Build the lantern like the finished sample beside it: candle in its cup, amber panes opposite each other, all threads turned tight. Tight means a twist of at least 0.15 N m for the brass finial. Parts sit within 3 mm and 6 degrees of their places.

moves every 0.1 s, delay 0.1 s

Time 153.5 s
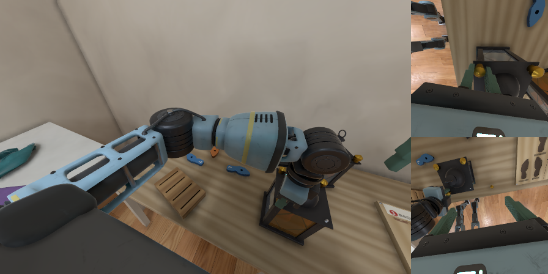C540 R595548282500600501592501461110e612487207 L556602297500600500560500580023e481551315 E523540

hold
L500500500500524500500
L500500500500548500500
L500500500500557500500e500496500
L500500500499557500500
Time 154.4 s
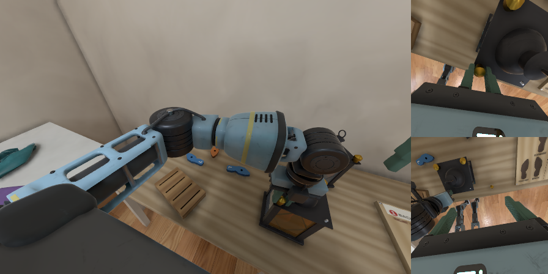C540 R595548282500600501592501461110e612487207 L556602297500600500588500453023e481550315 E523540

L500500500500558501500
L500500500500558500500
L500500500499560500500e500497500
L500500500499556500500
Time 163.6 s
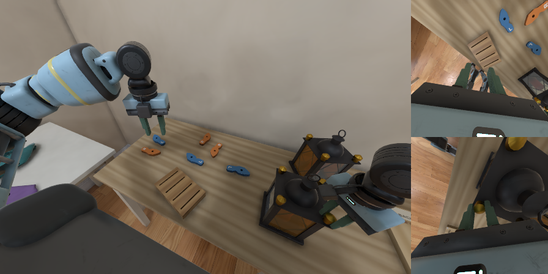C540 R583601286500600500499500600024e621510230 L459571339500600500600500505037e390538312 E523540

R499502501500560500500
R500502501500560500500
R500502501500561500500
R500501501500560499500
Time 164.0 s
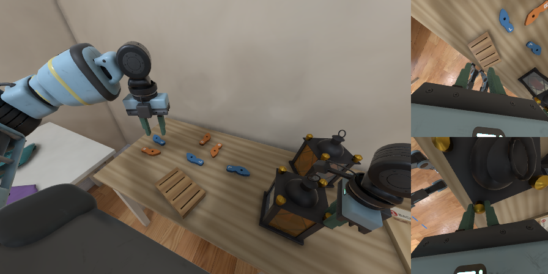C540 R583601286500600500577500564024e618506231 L459571339500600500600500505037e390538312 E523540

R500501501501560499500e491490504
R500501501501560499500
R500501501500560500500e496496502
R501501501500560500500e499500501
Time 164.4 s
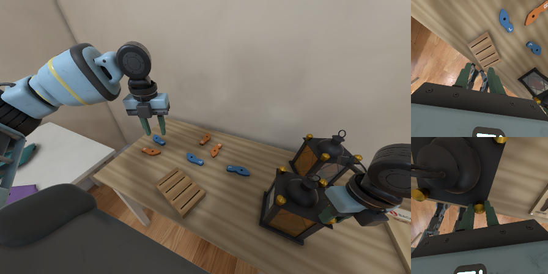C540 R583602286500600500596500471024e615502232 L459571339500600500600500505037e390538312 E523540

R501501501500561499500e501501500
R501501501500560499500e500500500
R501501500500560499500e499498500
R501501500500560499500e499498500
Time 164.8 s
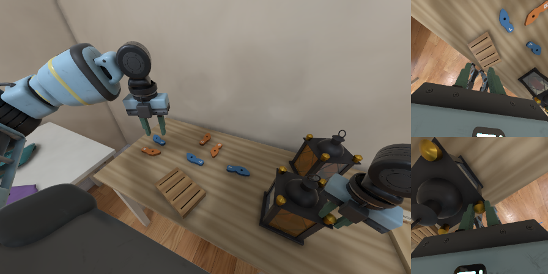C540 R583601285499600500538500407024e615502232 L459571339500600500600500505037e390538312 E523540

R501500500500560499500e499499501
R500500500500560499500e499500501
R500500500500556499500e499499501
R500500500500535499500
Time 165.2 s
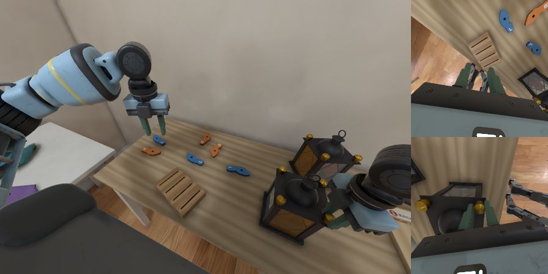C540 R583602285500600500454500411024e615502232 L459571339500600500600500505037e390538312 E523540

hold
R501500500500502499500
hold
hold
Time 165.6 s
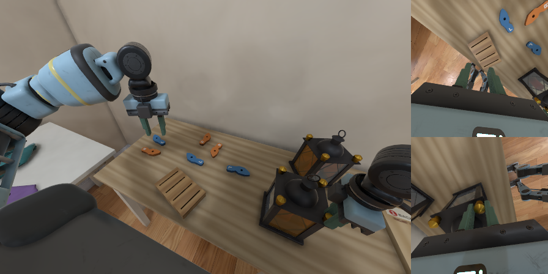C540 R583602285500600500444500417024e615502232 L459571340500600500600500505037e390538312 E523540

R500500500500500500512
hold
hold
hold
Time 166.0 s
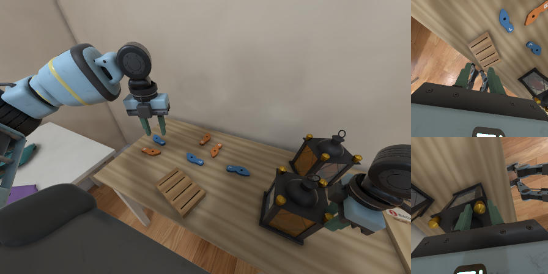C540 R583602285500600500444500417036e615502232 L459571340500600500600500505037e390538312 E523540

R500501500500496500500e504505499
R499501500500475500500e520526494
R499500501500453500500e532547490
R502500501500443500500e526543491
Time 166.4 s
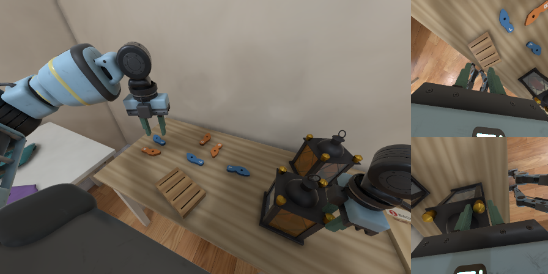C540 R583602286500600500487500401036e622512230 L459571340500600500600500505037e390538312 E523540

R502500500500440500500
R499500500500439500500
R498500500500440500500e504507498
R500501500499440500500
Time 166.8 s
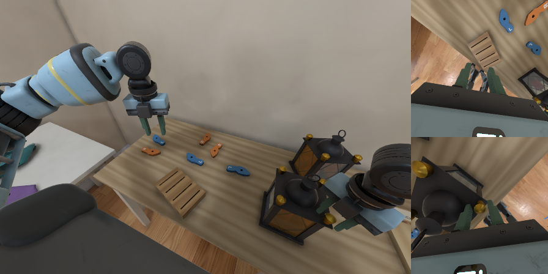C540 R583602286500600500561500421036e626519228 L459571339500600500600500505037e390538312 E523540

R501501500499440500500
R500500500500440501500e503506498
R499500500500439501500
R500500500500439500500e502507500
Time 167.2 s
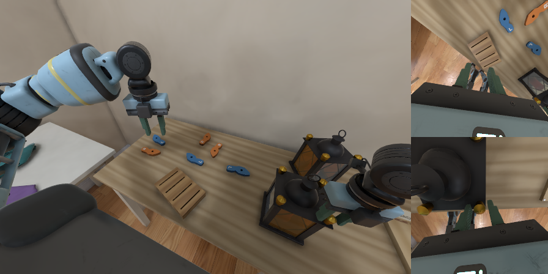C540 R583601285500600500600500509036e627521227 L459571339500600500600500505037e390538312 E523540

R500499500500440500500
R500500500500440500500
R500500500500440500500e501506501
R500500500500440500500
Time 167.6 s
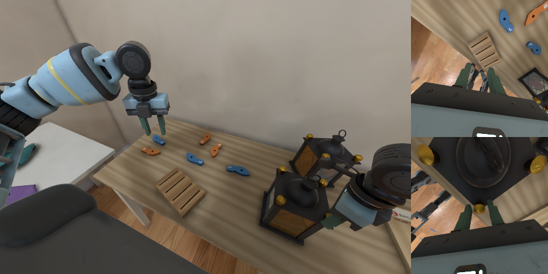C540 R583601285500600500564500577036e628523227 L459571339500600500600500505037e390538312 E523540

R500500500500440500500
R500501500500442500500
R500500500500443500500
R500500500500443500500
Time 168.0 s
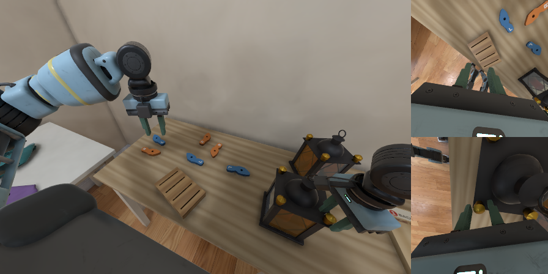C540 R583602285500600500483500599036e628524227 L459571339500600500600500505037e390538312 E523540

R500500500500442500500e501504500
R500500500500440500500
R500500500500439500500
R500500500500440500500e502505500
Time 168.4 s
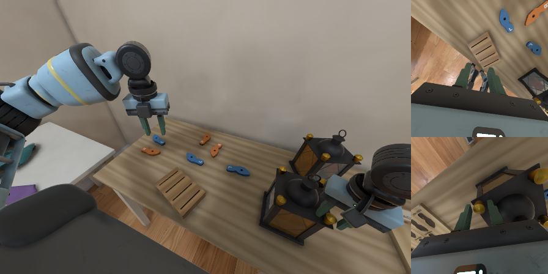C540 R583601285500600500413500550036e628525227 L459571339500600500600500505037e390538312 E523540

R500500500499440500500
R500500500499440500500
R500500500500441500500e502504499
R500500500500460501500 Le499498499
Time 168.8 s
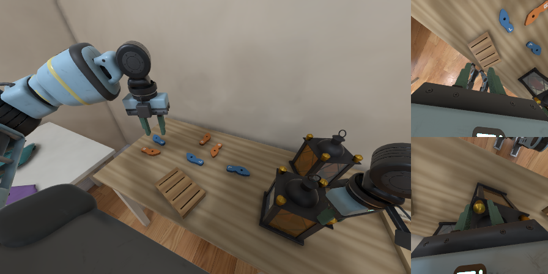C540 R583601285501600500407501464036e629526227 L459571339500600500600500505037e390537312 E523540

R500500500500484501464
R500499501
R500503499500500500500
R500500500
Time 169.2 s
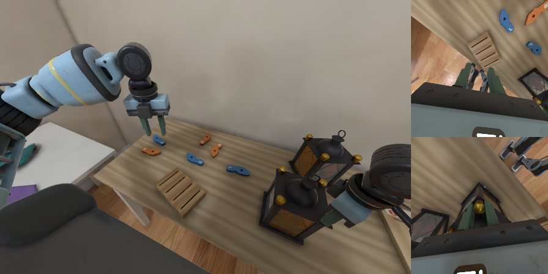C540 R583602286500600500413500451024e629527227 L459571340500600500600500505037e390538312 E523540

R500500500500501500500
R500500500500520500500e499502502
R500500500500544499500
R500500500500557499500e499497501
R500500500500560499500
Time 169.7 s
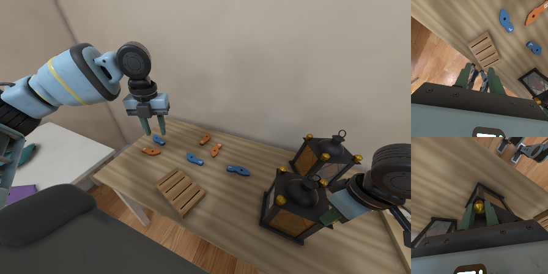C540 R583601285500600500400500491024e629526227 L459571339500600500600500505037e390537312 E523540

R500500500500560499500e499497501
R500500500500560499500
R500500500500561499500
R500500500500560499500e498496502
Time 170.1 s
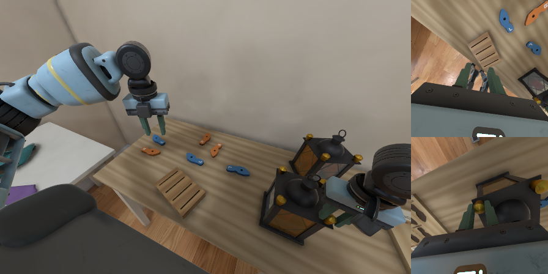C540 R583601285500600500439500579024e628524227 L459571339500600500600500505037e390537312 E523540

R499500500500560499500
R499500500500560500500
R499500500500561500500e498497502
R499500501500560500500
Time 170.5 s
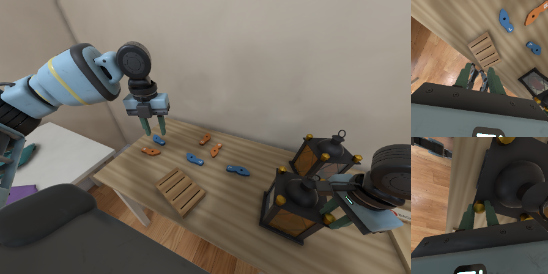C540 R583602285500600500513500599024e628523227 L459571339500600500600500505037e390537312 E523540

R499500501500560500500
R499500501500560500500e497494502
R500500501500561500500
R500500501500561500500e498496501
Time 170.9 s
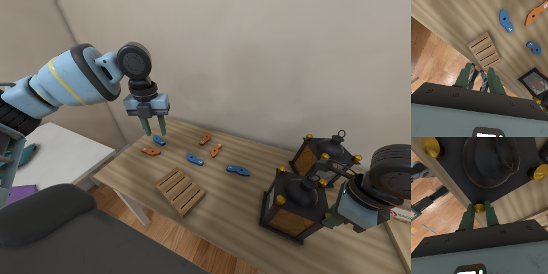C540 R583601285500600500591500542024e626520228 L459571339500600500600500505037e390537312 E523540

R500500501500560500500
R500500501500560500500
R500500501500561499500e497494502
R500500501500561499500
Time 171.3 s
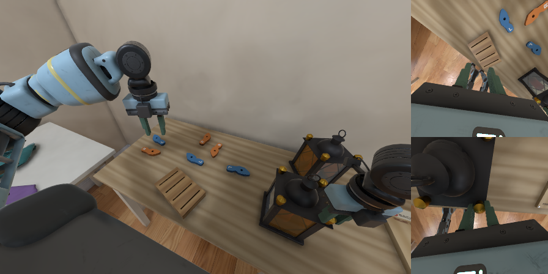C540 R583602285500600500590500456024e626518228 L459571339500600500600500505037e390537312 E523540

R500500501500560499500
R500500501500560499500e496494503
R500500501500560499500
R500500501500560499500
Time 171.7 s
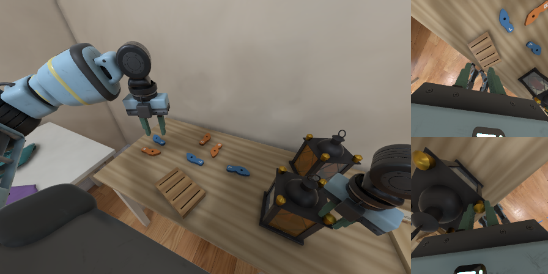C540 R583602285500600500533500406024e624515229 L459571339500600500600500505037e390537312 E523540

R500500501500561499500
R500500500500559500500e496493501
R500500500500540500500
R500500500500517500500
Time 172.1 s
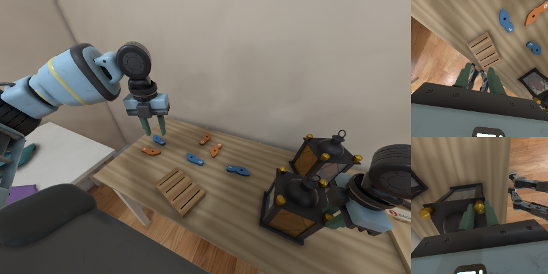C540 R583602285500600500450500413024e622512229 L459571339500600500600500505037e390537312 E523540

hold
hold
R500500500500500500512
hold
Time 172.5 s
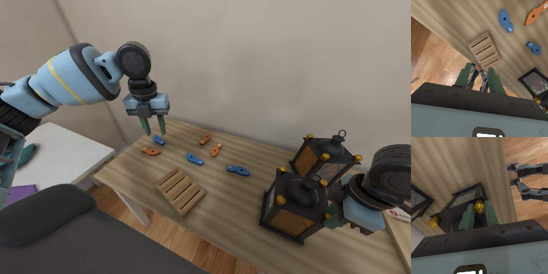C540 R583602285500600500444500417024e622512229 L459571339500600500600500505037e390537312 E523540

hold
hold
R500500500500498500500
R500500500500479500500e503507500
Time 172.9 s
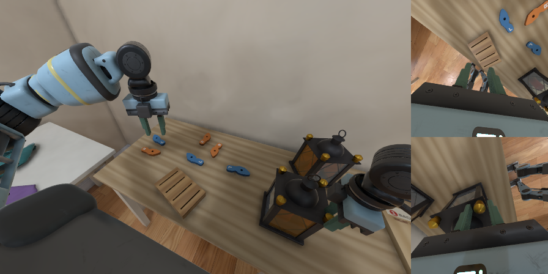C540 R583602285500600500448500415036e622512229 L459571339500600500600500505037e390537312 E523540

R500500500500456500500e509516497
R501500500500444500500e509518497
R501501500500440500500
R500500500500440500500
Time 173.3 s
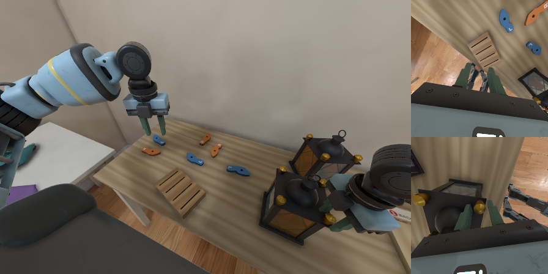C540 R583602285500600500527500404036e625518228 L459571339500600500600500505037e390537312 E523540

R499500500500440500500e504507498
R500500500499439500500
R500500500499439500500
R500500500500440500500e503508499
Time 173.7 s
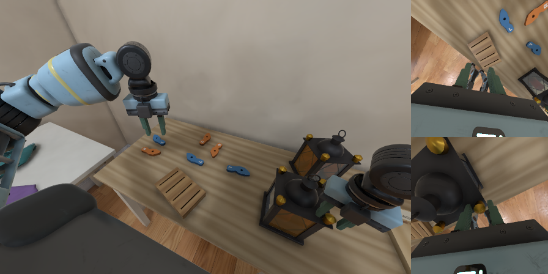C540 R583602285500600500592500461036e626520228 L459571339500600500600500505037e390537312 E523540

R500500500500440501500
R500501500500440501500
R500500500500440500500
R500500500500440500500e502507500
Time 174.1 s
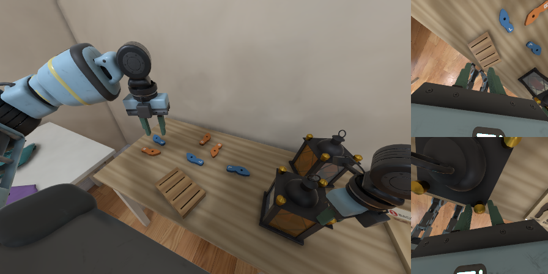C540 R583602285500600500593500537036e627522227 L459571339500600500600500505037e390537312 E523540

R500500500500440500500
R500500500500441500500
R500499500500444500500
R500500500500444500500
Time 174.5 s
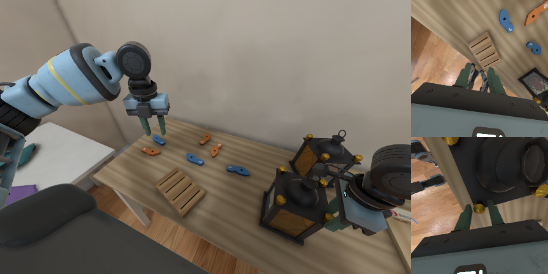C540 R583602285500600500522500598036e628524227 L459571339500600500600500505037e390537312 E523540

R500500500500442500500
R500500500500440500500
R500500500500439500500e502506500
R500500500500440500500
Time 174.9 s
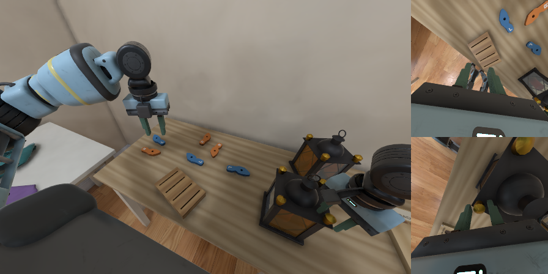C540 R583602285500600500447500585036e628525227 L459571339500600500600500505037e390537312 E523540

R500501500500440500500
R500500501500440500500e501503500
R500500500500439500500
R500500500500440500500e502504499
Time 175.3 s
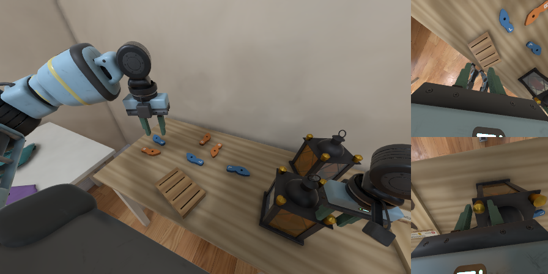C540 R583602285500600500401500512036e629526227 L459571339500600500600500505037e390537312 E523540

R500499500500440500500
R500500500499455500500
R500500500500479500464
hold
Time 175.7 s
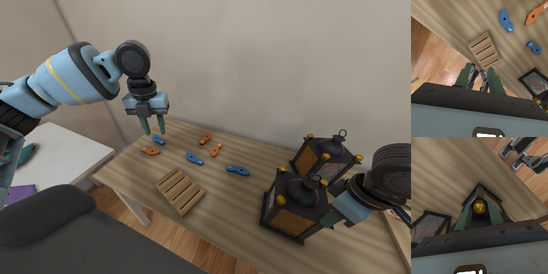C540 R583601285500600500413501451027e629526227 L459570339500600500600500505037e390537312 E523540

R500500500
R500500500
hold
R500500500500516500500e501502500
R500500500500540500500
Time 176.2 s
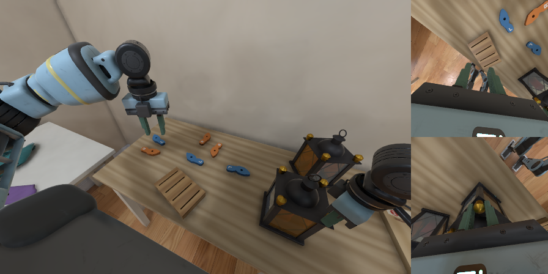C540 R583601285500600500406501467024e629526227 L459570339500600500600500505037e390537312 E523540

R500500500500555500500e500498501
R500500500500559500500
R500500500500560500500e500497500
R500500500500560500500
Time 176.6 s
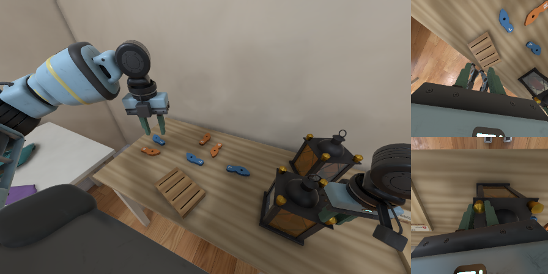C540 R583602285500600500414500551024e628526227 L459571339500600500600500505037e390538312 E523540

R500500500500560500500
R499500500500560500500e499498501
R499500500500561500500
R499500500500561499500
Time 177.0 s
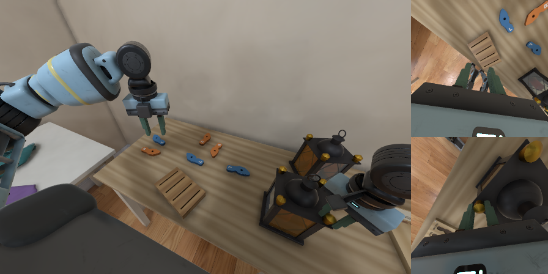C540 R583602285500600500475500597024e628524227 L459571339500600500600500505037e390537312 E523540

R499500500500560499500e499497501
R499500501500560499500
R499500501500560500500
R499500501501561500500
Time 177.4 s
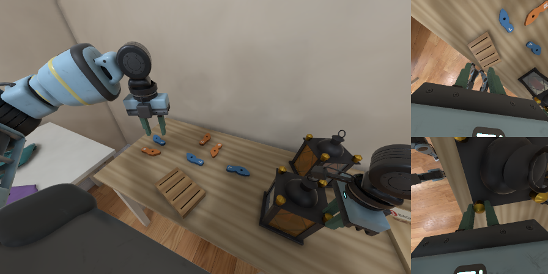C540 R583602285500600500568500573024e627523228 L459571340500600500600500505037e390538312 E523540

R499500501501561500500e497496502
R499500501500560500500
R500500501500560499500e498497502
R500500501500560499500
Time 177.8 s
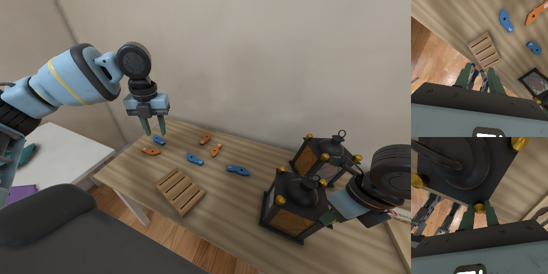C540 R583602285500600500600500503024e626520228 L459571340500600500600500505037e390537312 E523540

R500500501501560499500
R500500501501560499500
R500500501500561499500e496494503
R500500501500561499500
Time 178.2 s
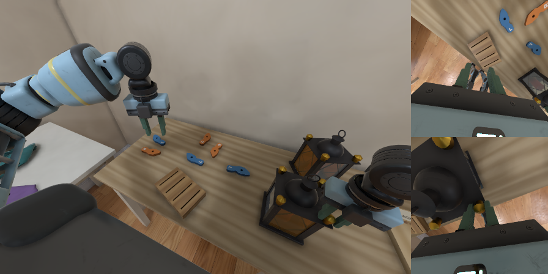C540 R583602285500600500565500424024e625518228 L459571340500600500600500505037e390538312 E523540

R500500501500560499500
R501500501500560499500e496493502
R501500501500560499500
R501500501500560499500
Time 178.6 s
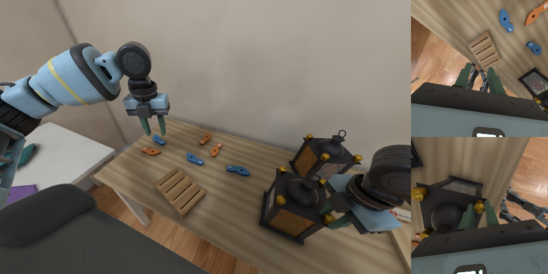C540 R583602285500600500471500404024e624514229 L459571339500600500600500505037e390537312 E523540

R501500500500545499500
R501500500500521500512
hold
hold
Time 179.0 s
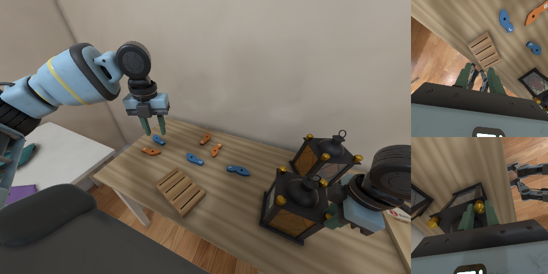C540 R583602285499600500444500417036e622512229 L459571339500600500600500505037e390537312 E523540

R500500500
hold
R499500500500485499500e503506500
R500500500500461500500
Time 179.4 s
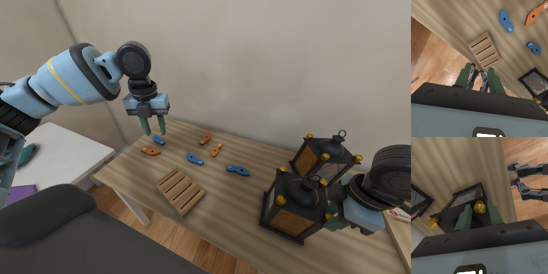C540 R583602286500600500452501413036e623513229 L459571339500600500600500505037e390537312 E523540

R500501500499446500500
R500500500500442500500
R500500500500441500500
R500500500500441500500e505510498
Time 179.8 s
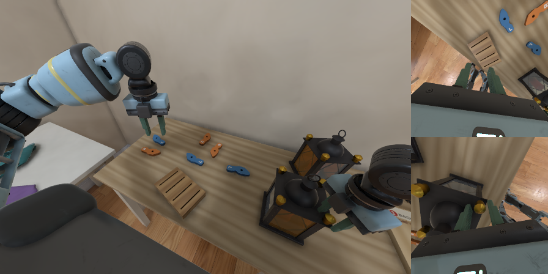C540 R583602286500600500542500409036e624516229 L459571339500600500600500505037e390537312 E523540

R500500500499441500500
R500500500499441501500
R500500500500441501500
R500500500500440500500e503507499
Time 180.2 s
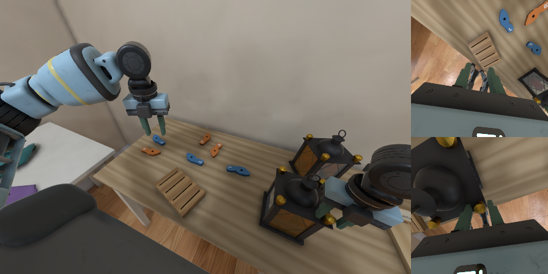C540 R583602285500600500593500464036e626519228 L459571339500600500600500505037e390537312 E523540

R500500500500440500500
R500501500500441500500
R500500500500456500500
R500500500500480500464
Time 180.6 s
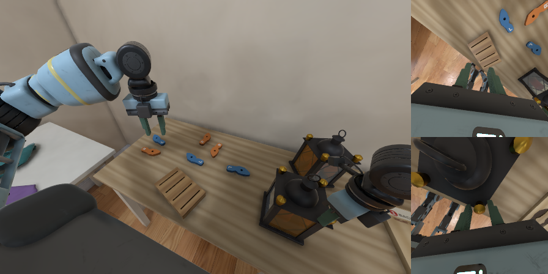C540 R583602285500600500590500545034e627521228 L459571339500600500600500505037e390537312 E523540

hold
R500500500500500500500
hold
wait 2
R500500500500524500500e500500500
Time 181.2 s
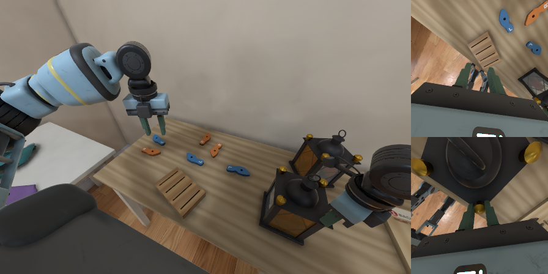C540 R583602285500600500589500545024e627521228 L459571339500600500600500505037e390537312 E523540

R500500500500549500500
R500500500500559500500e498496501
R500500500500559500500
R500500500500559500500
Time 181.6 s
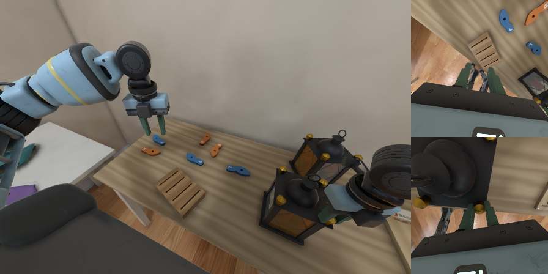C540 R583602285500600500595500469024e626519228 L459571339500600500600500505037e390537312 E523540

R500500500500559500500e497496502
R500500500500559499500
R499500500500559499500
R499500500500559500500e496493502
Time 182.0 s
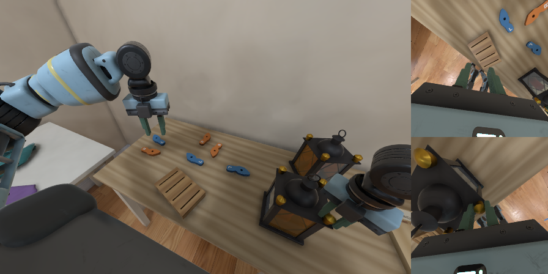C540 R583602285500600500527500404024e624516229 L459571339500600500600500505037e390537312 E523540

R499500500500560500500
R500500501500560500500
R500500501500557500500e496494502
R500500500500536500500
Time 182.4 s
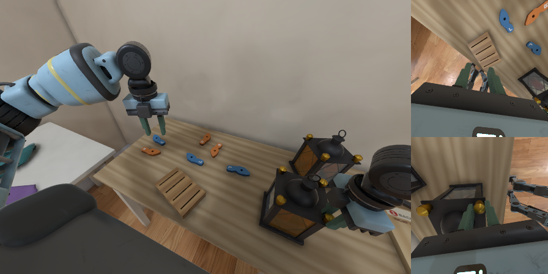C540 R583602285500600500449500414024e623513229 L459571339500600500600500505037e390537312 E523540

R501500500500514500500
hold
hold
R500500500500501499514
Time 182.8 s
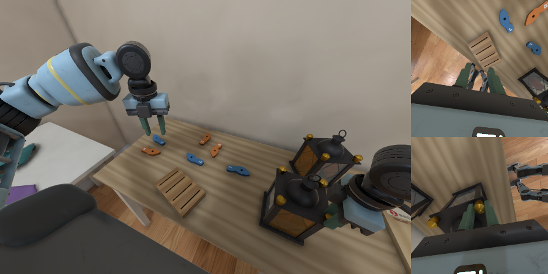C540 R583602285500600500445500416024e623513229 L459571339500600500600500505037e390537312 E523540

hold
hold
hold
R501491500
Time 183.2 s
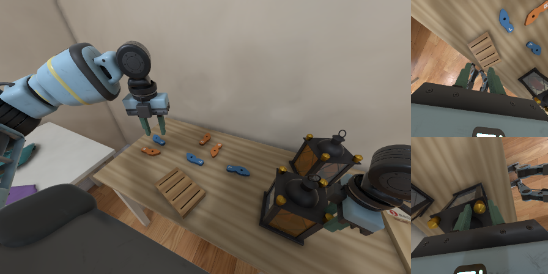C540 R583602285501600500445500417038e622512229 L459571339500600500600500505037e390537312 E523540

R504476499
R514463496500491500500
R529457490500475501500
R540456486500463501500e517506457
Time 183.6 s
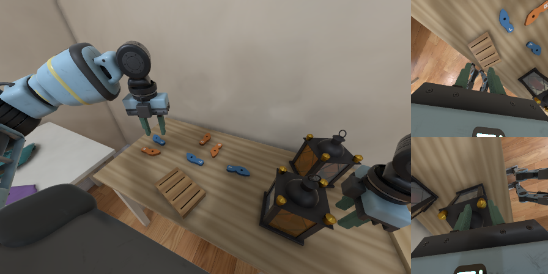C540 R589588283500600500459500409038e625509219 L459571339500600500600500505037e390537312 E523540

R543457485499459500500e515508460
R537464488499464499540
R526474492499473500540
R515485495499484500540
